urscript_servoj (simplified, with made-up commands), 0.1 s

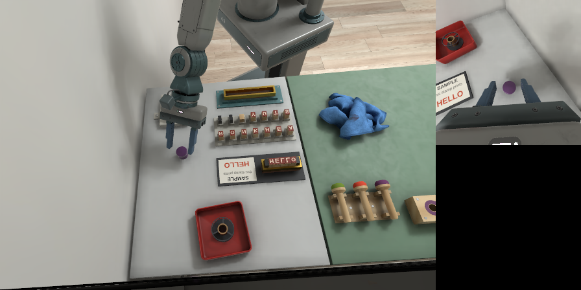R joints -43 38 -9 106 108 9 71, 565 392 51, 46 43 -78, 68 -73 0, 52. Torso joints 452. Base. Camera 600 735 660, -18 -43 -89, -87 49 -6
servoj([-0.7576, 0.6552, -0.1587, 1.8523, 1.8783, 0.1540, 1.2320])
rq_move(134)
set_torso([0.452])
set_base([0.000, 0.000, 0.0000])

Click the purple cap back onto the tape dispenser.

servoj([-0.8106, 0.7029, -0.2300, 1.8391, 1.9785, 0.2015, 1.1623])
set_base([0.000, 0.000, -0.0001])
